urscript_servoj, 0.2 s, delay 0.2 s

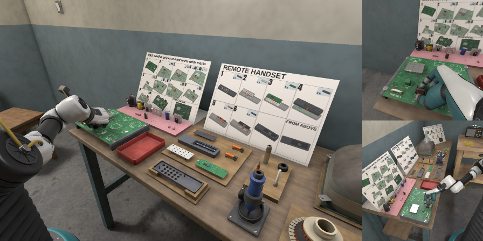R joints -30 37 123 4 -39 86, 373 -320 50, 38 45 -81, 77 -64 0, 7, tips 15 31 124, 15 61 126, 7 45 62, -10 42 56, -22 42 51. Torso joints 299. Base. Camera -355 -707 465, 88 2 -48, 2 -100 0
servoj([-0.5273, 0.6452, 2.1496, 0.0626, -0.6824, 1.4929])
rq_move(236)
set_thumb([0.015, 0.031, 0.124])
set_index([0.015, 0.061, 0.126])
set_middle([0.007, 0.045, 0.062])
set_ring([-0.010, 0.042, 0.056])
set_little([-0.022, 0.042, 0.051])
set_torso([0.299])
set_base([0.000, 0.000, 0.0000])

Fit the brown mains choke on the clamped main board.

servoj([-0.5434, 0.7043, 2.1828, 0.0553, -0.7017, 1.5593])
rq_move(213)
set_thumb([0.015, 0.025, 0.124])
set_index([0.014, 0.069, 0.126])
set_middle([0.007, 0.042, 0.066])
set_ring([-0.009, 0.039, 0.059])
set_little([-0.022, 0.042, 0.054])
set_base([0.000, 0.000, 0.0003])
